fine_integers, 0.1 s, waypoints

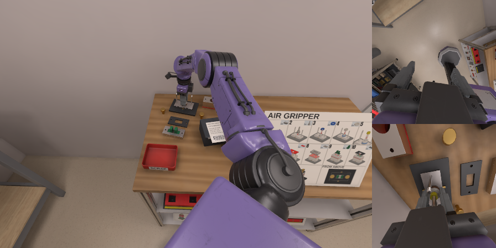R 548 -584 56, 0 0 -100, -42 91 0, 30. L 403 427 509, 0 0 -100, 0 -100 0, 94. Base. Head -50 49. Camera 100 -60 670, 41 -50 -76, -77 -64 0
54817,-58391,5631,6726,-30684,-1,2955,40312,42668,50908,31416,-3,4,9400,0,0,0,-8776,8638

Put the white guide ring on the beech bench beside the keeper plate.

54824,-58394,6378,6750,-30643,20,2059,40299,42709,50898,31413,1,11,9400,40,-1,0,-8753,8638
